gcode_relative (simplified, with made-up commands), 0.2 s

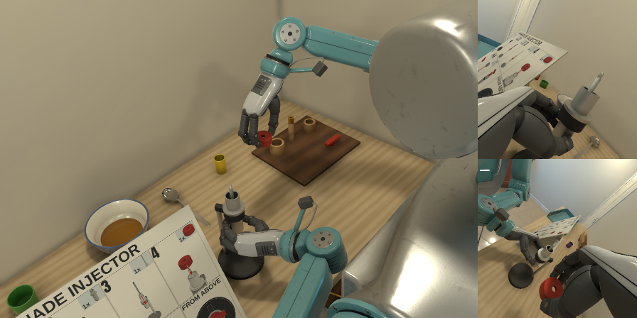R 514 -153 280, 0 0 -100, 4 100 0, 33, tips 15 22 125, 24 69 125, 6 70 125. L 475 -13 143, 89 -31 -33, -33 -95 -1, 25, tips 15 -25 125, 25 -65 126, 7 -65 125. Base. Camera -16 375 857, 58 -49 -65, -71 -70 -10

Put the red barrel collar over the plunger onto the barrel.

T1 G91 G1 X-7.0 Y28.5 Z4.4 A0.1 B0.0 C13.9 S17.9
T2 G91 G1 X0.0 Y0.0 Z0.0 A0.0 B0.0 C0.0 S10.3
